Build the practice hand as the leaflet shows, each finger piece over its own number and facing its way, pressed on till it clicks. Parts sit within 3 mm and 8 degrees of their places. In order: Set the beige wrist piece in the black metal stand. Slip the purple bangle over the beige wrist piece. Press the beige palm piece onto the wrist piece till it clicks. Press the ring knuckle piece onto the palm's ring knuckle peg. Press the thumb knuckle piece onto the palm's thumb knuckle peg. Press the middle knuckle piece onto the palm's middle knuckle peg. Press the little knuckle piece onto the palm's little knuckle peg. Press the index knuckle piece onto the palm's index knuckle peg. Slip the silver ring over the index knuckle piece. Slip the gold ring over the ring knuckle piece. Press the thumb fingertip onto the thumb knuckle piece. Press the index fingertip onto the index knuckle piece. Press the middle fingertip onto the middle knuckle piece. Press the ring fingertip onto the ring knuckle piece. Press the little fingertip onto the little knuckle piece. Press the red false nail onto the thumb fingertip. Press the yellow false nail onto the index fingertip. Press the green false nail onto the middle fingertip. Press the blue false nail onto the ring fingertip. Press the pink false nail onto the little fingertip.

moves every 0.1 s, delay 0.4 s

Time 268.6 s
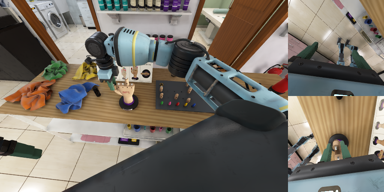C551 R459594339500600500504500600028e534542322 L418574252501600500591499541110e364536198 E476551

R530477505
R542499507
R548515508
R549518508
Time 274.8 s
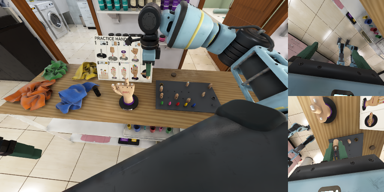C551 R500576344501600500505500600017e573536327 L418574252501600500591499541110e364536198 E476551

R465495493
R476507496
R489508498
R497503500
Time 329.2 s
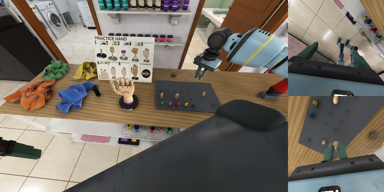C551 R576597360501600499437502578017e623544302 L418574252501600500591499541110e364535198 E476551

R449486490500510500500
R449487490500510501500
R449486490500510501500e465493520
R449486490500510500500e462490519
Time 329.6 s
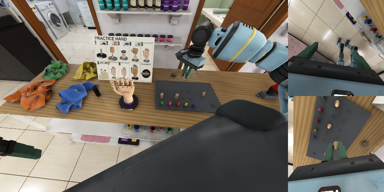C551 R556592356502600499448501586017e615544309 L418574252501600500591499541110e364536198 E476551

R449486490500510500500e461491517
R448487490500509500500
R449487490500509500500
R449486490500510500500
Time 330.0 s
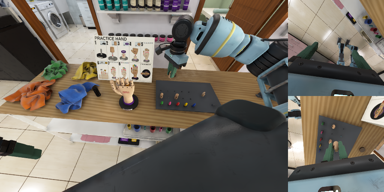C551 R530585351501600499464501593017e596541320 L418574252501600500591499541110e364536198 E476551

R449486490500510500500
R449486490500510501500e453488504
R448486490501510501500e454485500
R448486490501510500500
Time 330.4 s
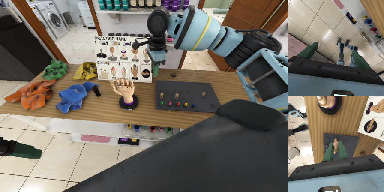C551 R507579347501600499478501598017e576538326 L418574252501600500591499541110e364536198 E476551

R450487490500509500500
R457493492500508500500
R467498494501506501500
R482500497501503501500
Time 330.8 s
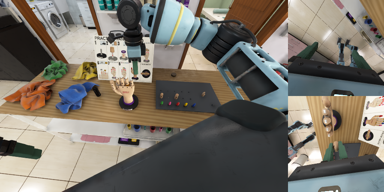C551 R484573342501600499494501600017e554532327 L418574252501600500591499541110e364536198 E476551

R495500499
hold
hold
R500509500
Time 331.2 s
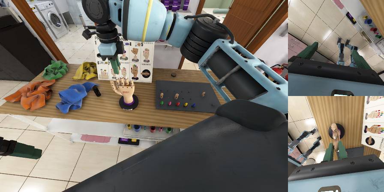C551 R467571339501600499505500600017e540531324 L418574252501600500591499541110e365536198 E476551

R500516500500499500500
R501515501
R500510501500499500500
R500507500
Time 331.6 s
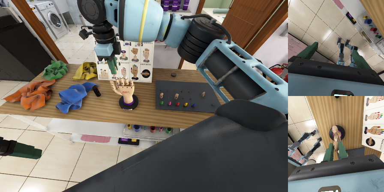C551 R466571339501600500505500600017e540532324 L418574252501600500591499541110e364536198 E476551

R500508500
R500510500
R501511500
R501510500
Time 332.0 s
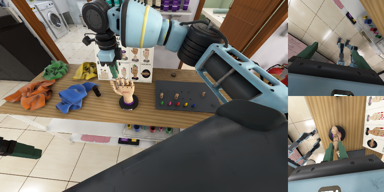C551 R466576339500600500504500600017e541535324 L418574252501600500591499541110e364536198 E476551

hold
R501502500
R501498500
hold
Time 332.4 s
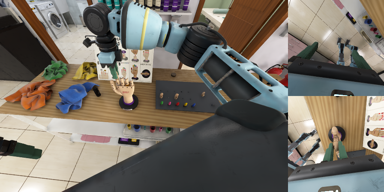C551 R466578339500600500504500600017e541536325 L418574252501600500591499541110e364536198 E476551

hold
hold
R500498500500500499510
R500498500500500499508
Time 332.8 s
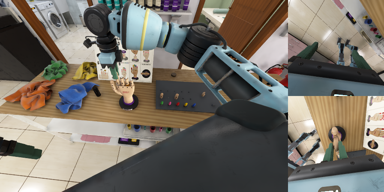C551 R467578339501600500504500600017e541536324 L418574252501600500591499541110e365536198 E476551

R501498500500500500500
hold
R500492500e501491499
R500476500
R509471500
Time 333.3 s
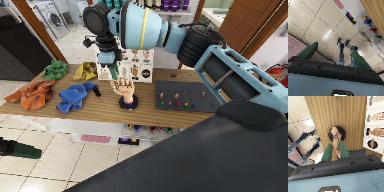C551 R467578339501600500504500600025e540535324 L418574252501600500591499541110e364536198 E476551

R526481502
R540499504e541497507
R545515504
R546523504500501500503
